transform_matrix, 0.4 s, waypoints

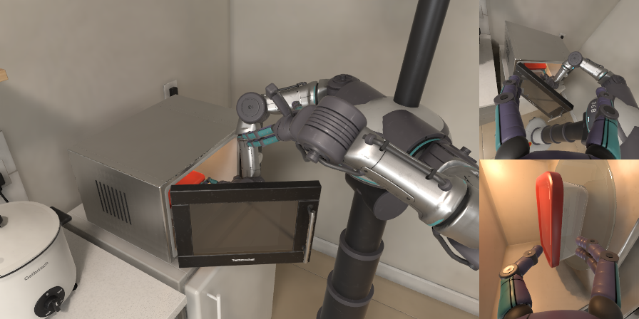R 372 -295 987, 68 -61 -40, -37 19 -91, 38, tips 0 -25 96, 8 24 97, -8 24 97. L 315 106 1412, 9 -92 -37, -88 -25 42, 83, tips 0 50 96, 8 -49 97, -8 -49 97. Camera 495 598 1671, -21 -82 -54, -97 24 1
right matrix: -0.630 -0.371 0.683 0.372 -0.771 0.189 -0.608 -0.295 0.096 -0.909 -0.405 0.987; gripper: 0.038; thumb: 0.000 -0.025 0.096; index: 0.008 0.024 0.097; middle: -0.008 0.024 0.097
left matrix: 0.476 -0.875 0.086 0.315 -0.290 -0.249 -0.924 0.106 0.830 0.415 -0.372 1.412; gripper: 0.083; thumb: 0.000 0.050 0.096; index: 0.008 -0.049 0.097; middle: -0.008 -0.049 0.097

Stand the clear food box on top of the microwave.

right matrix: -0.700 -0.250 0.669 0.387 -0.714 0.242 -0.657 -0.296 0.002 -0.938 -0.348 0.975
left matrix: 0.476 -0.875 0.086 0.315 -0.290 -0.248 -0.924 0.106 0.830 0.415 -0.372 1.412
